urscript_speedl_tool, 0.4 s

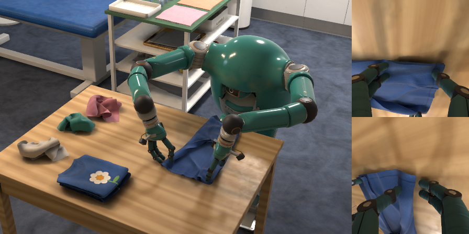R -10 1172 1499, 36 92 -18, -74 40 54, 32, tips 0 -25 145, 12 24 147, -12 24 147. L 173 1177 1442, -20 97 14, -45 3 -89, 84, tips 0 51 146, 12 -50 147, -12 -49 146. Base. Camera 1978, 1 55 84, 100 -2 0

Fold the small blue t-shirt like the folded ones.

speedl(in_tool([0.000, -0.001, 0.003, 0.00, 0.00, 0.00]), a=5) # right
rq_move(203) # right
set_thumb([0.000, 0.013, -0.003]) # right
set_index([0.000, -0.011, -0.003]) # right
set_middle([0.000, -0.010, -0.003]) # right
speedl(in_tool([0.001, 0.001, 0.001, 0.00, 0.00, 0.00]), a=5) # left
rq_move(84) # left
set_thumb([0.000, 0.002, 0.000]) # left
set_index([0.000, 0.002, -0.001]) # left
set_middle([0.000, 0.000, 0.000]) # left
set_base([0.000, 0.000, 0.000])
